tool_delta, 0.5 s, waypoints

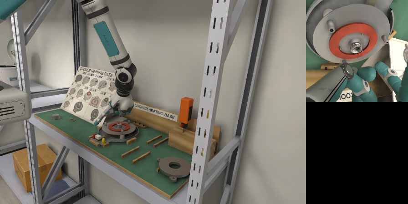R -135 343 890, -15 91 39, -33 -42 85, 58, tips 0 29 96, 110 -36 131, 24 33 146, -24 33 147, 16 5 111. Base. Camera 451, 2 28 96, 100 -6 0

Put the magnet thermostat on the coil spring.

R636614542526495543485t500441551i419527516m494491500r507491500l456485535 B500500500
